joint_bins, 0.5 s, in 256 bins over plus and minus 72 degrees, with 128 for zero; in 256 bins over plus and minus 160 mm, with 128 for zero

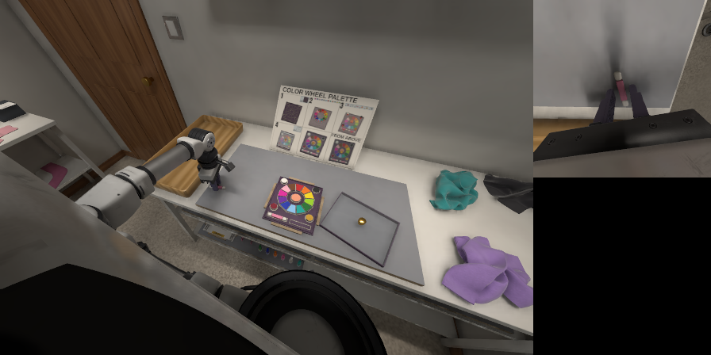R joints -102 96 99 98 86 80 74, 550 425 798, 0 0 -100, -94 -35 0, 26. Torso joints 572. Base. Camera 239 36 1361, 59 30 -75, 46 -89 0

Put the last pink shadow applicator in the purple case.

128 128 128 128 128 128 128 18 128 128 128 128
